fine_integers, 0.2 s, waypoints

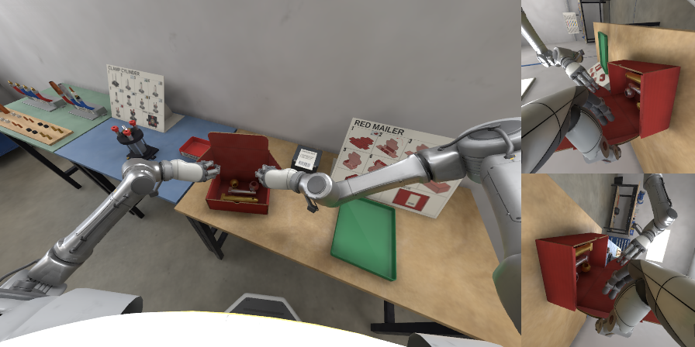R 572 17 152, 85 18 -50, -20 98 0, 44, tips 13 14 134, 26 75 136, 7 75 135, -11 44 71. L 572 253 151, 84 -18 -50, 21 98 0, 45, tips 13 -14 134, 26 -74 136, 7 -75 135, -11 -43 71. Base. Head 6 50. Camera 131 9 670, 64 7 -77, 11 -99 0
57166,1749,15192,-2132,20856,1297,4441,1261,1418,13399,2562,7490,13554,681,7468,13538,-1086,4363,7093,57151,25318,15133,2232,20903,-1305,4464,1250,-1364,13419,2567,-7380,13575,678,-7516,13540,-1110,-4340,7129,0,0,0,1061,8712

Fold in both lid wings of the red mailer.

56919,2291,15005,-1407,20913,867,3844,1283,1649,13396,2562,6990,13554,682,6968,13538,-1086,4332,7042,56950,24785,14940,1412,20882,-822,3791,1274,-1609,13425,2567,-6780,13575,678,-7016,13540,-1070,-4342,7198,0,2,2,1051,8707
